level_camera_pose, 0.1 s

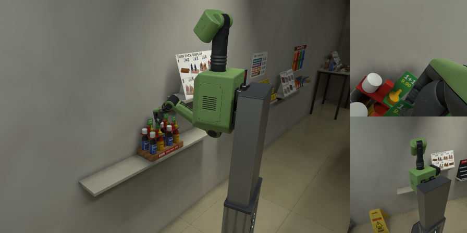R -101 622 1506, -7 98 17, -64 -18 75, 0, tips 15 37 124, 17 52 125, 6 45 62, -10 43 55. Base. Camera 844, 1 36 93, 100 -2 0
R475655627493598517436482575000t500500500i500500500m500500500r500500500 B500500500

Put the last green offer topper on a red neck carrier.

R475656627493598517436482575003t500495500i499508500m500500501
